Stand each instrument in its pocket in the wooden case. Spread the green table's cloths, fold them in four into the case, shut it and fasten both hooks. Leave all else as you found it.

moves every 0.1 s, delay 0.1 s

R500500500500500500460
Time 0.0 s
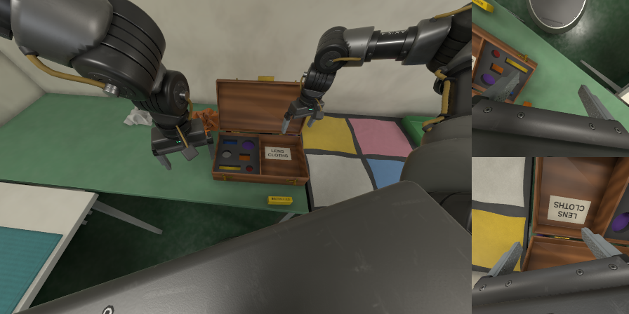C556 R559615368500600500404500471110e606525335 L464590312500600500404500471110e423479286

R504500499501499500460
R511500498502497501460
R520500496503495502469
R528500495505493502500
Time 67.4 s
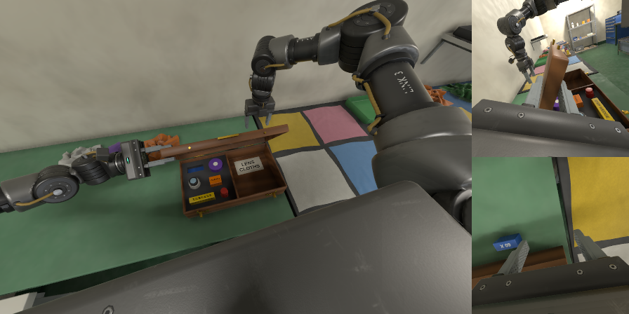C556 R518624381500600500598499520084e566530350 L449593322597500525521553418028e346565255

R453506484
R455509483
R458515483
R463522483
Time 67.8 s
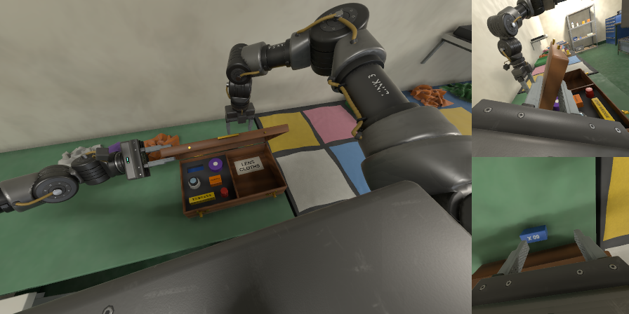C556 R498627374500600499598500520084e551532350 L449593322597500525521553418028e346565255

R476528488
R490531495
R499528499
R501520501
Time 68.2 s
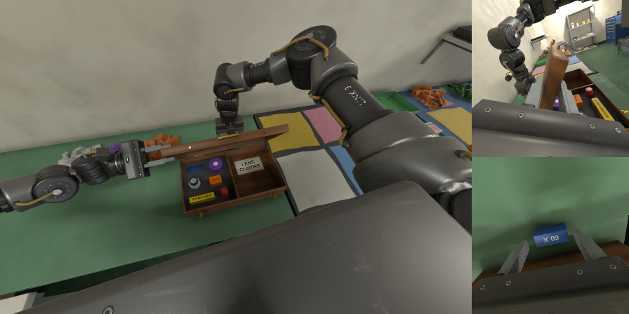C556 R489639370500600499598500520084e541540350 L449593322597500525521553418028e346565255

R500510500
R500504500
R500500500
hold
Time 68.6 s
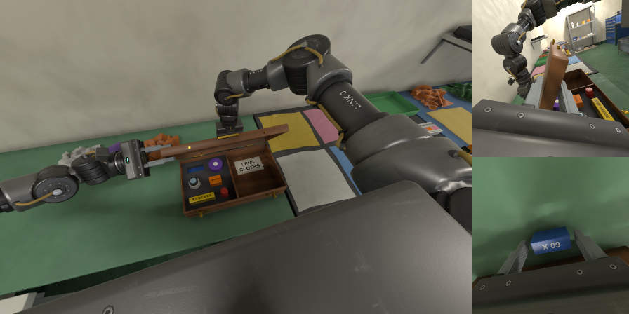C556 R489643370500600499598500520084e540544350 L449593322597500525521553418028e346565255

R500499500500500500460
R500500500501501500460
R500500500501501499460
R500500500500500499460
R500499500500500500460
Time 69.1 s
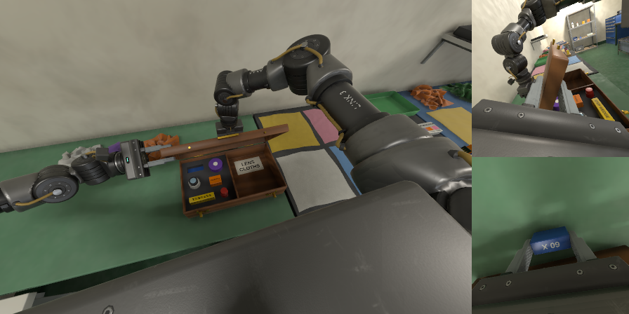C556 R489643370500600500598500519064e539544350 L448593322597500525521553418028e346565255

R501499500500500500490
R501500500500500500490 L500500500
R500500500500500500490
hold
hold
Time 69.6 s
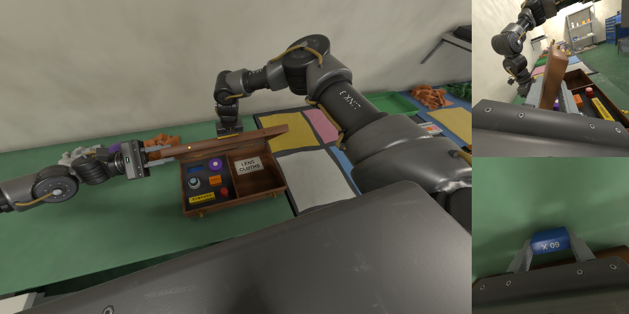C556 R489643370500600500598500519063e539544350 L448593322597500525521553418028e346565255

hold
R501493501 L500500500501501500500
R504486503
R511482507500499500500
R519480509500497500500
R529480513500495500500
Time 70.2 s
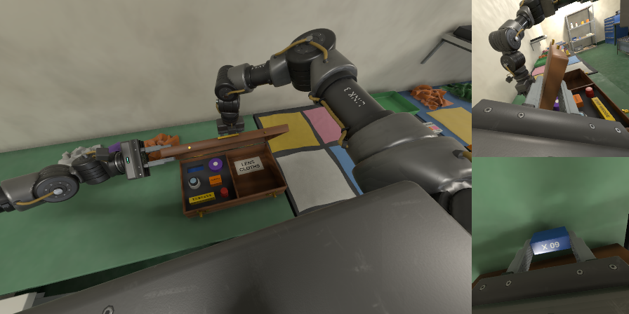C556 R492638372500600500598500520063e542541350 L448593322597500525521554418028e346565256

R537482515500494500500e530480501
R541483516500493500500 L501499500
R542483515500493500500
R543486514499492500500
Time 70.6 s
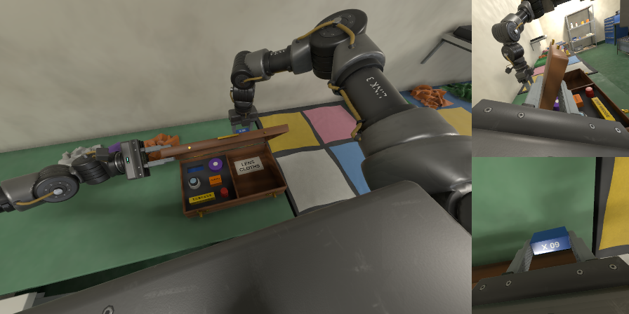C556 R506631377500600501596500528063e554533351 L448593322597500525521553418028e346565255

R543488512499491500500
R544491510500490500500
R545492509500490500500
R545493509500489500500e535499494
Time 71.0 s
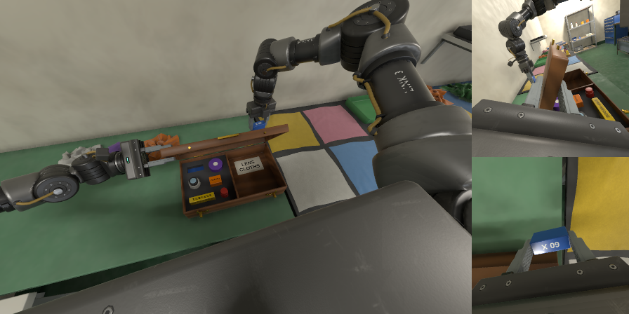C556 R524626383500600500591500540063e569529349 L449593322597500525521553418028e346565255

R546493508500489500500
R546493508500489499500
R544493507500489499500e531498490
R538493502500487500500e530501490
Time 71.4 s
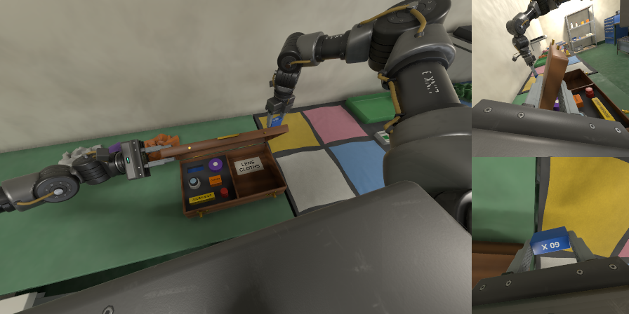C556 R543623386500600500584500555063e583528346 L448593322597500525521553418028e346565255

R532495495500485500500e527500490
R521496487500484500500 L499499502498500499500
R511497481500485500500 L499497505496500498500
R506498478500484500500 L497496509494500498500
